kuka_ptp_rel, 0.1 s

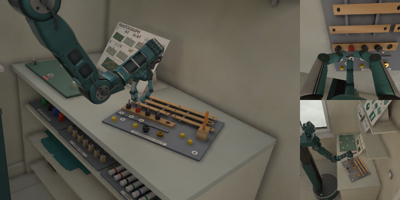R joints 5 28 94 41 -107 119, 529 30 867, 0 0 -100, -28 -96 0, 20, tips 0 -19 152, 16 9 152, -16 9 152. Torso joints 642. Base. Camera -281 -735 1393, 68 59 -43, 69 -71 12

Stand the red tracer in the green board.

PTP_REL {A1 0.12, A2 -0.52, A3 0.24, A4 -0.67, A5 1.25, A6 1.10}
GRIP(20.3)
